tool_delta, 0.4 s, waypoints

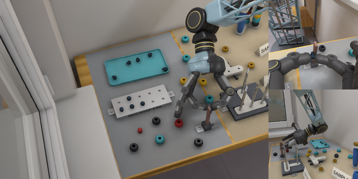R 161 858 590, 0 47 -88, -100 0 0, 7, tips 0 -17 159, 30 95 176, 0 13 160, -30 94 177. Base. Camera 1715, -6 78 62, 100 8 0

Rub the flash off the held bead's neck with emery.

R495499499500500500493t500511493i500500500m500484490r500500500 B500500500
